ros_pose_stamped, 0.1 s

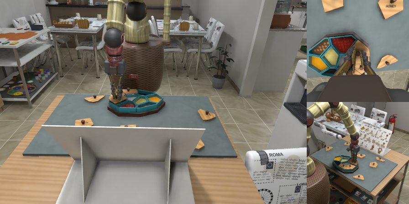R 535 -34 93, 0 0 -100, 0 -100 0, 13. Base. Camera 1496 195 599, -87 -4 -48, -7 100 3
pose: {position: {x: 0.5353, y: -0.0335, z: 0.0934}, orientation: {x: -1.000, y: -0.001, z: 0.000, w: 0.000}}
gripper: {position: 0.0128}
base: {forward: 0.0000, left: 0.0000, turn_left: 0.000}

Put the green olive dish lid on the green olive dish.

pose: {position: {x: 0.5341, y: -0.0332, z: 0.0907}, orientation: {x: -1.000, y: 0.004, z: 0.000, w: 0.000}}
gripper: {position: 0.0000}
base: {forward: 0.0002, left: 0.0000, turn_left: 0.000}
